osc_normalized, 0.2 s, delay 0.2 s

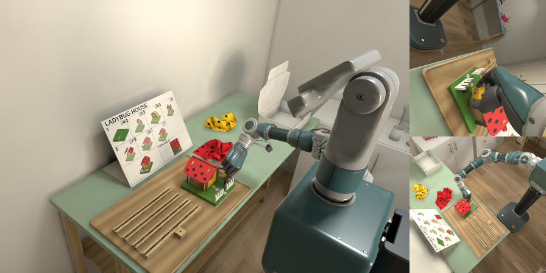R 498 -390 75, 41 20 -89, -42 91 0, 18, tips 15 25 124, 15 70 125, 6 45 63, -10 43 56, -22 42 51. Base. Camera -3 489 903, 49 -68 -54, -78 -62 7

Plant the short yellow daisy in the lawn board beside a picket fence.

[0.000, 0.000, 0.000, 0.000, 0.000, 0.000, 0.41, 0.000, 0.000, 0.000, 0.000, 0.000, 0.000, 0.000, 0.000, 0.025, 0.001, -0.001, 0.027, 0.009, -0.013, 0.022, 0.000, 0.000, 0.000]
